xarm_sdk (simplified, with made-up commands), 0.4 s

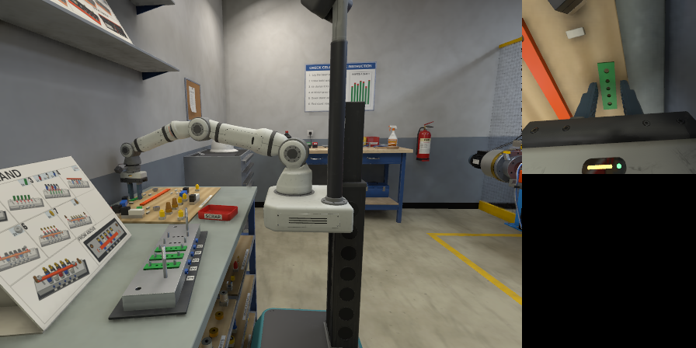R 803 -105 21, 0 0 -100, 99 -12 0, 32. Base. Camera 89 1102 347, 9 -98 -18, -100 -9 -2
arm.set_servo_cartesian([803.2, -105.2, 21.0, 179.9, 0.0, 83.2])
arm.set_gripper_position(248)
base.move(0.0, 0.0, 0.0)

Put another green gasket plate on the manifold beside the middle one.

arm.set_servo_cartesian([803.3, -105.2, 17.7, 180.0, -0.1, 83.2])
arm.set_gripper_position(76)
base.move(-0.1, 0.0, 0.0)
